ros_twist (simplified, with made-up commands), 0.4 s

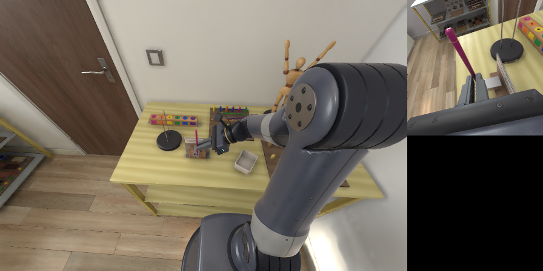R 385 199 155, -1 82 -58, 100 2 0, 6. Base. Head 4 50. Camera 17 159 662, 64 4 -76, 7 -100 0

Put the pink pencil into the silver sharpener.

twist: {linear: {x: 0.001, y: -0.001, z: -0.024}, angular: {x: 0.00, y: 0.00, z: 0.00}}
gripper: {position: 0.000}
cmd_vel: {linear: {x: 0.000, y: 0.000}, angular: {z: 0.000}}
head: {pan: 0.00, tilt: 0.00}
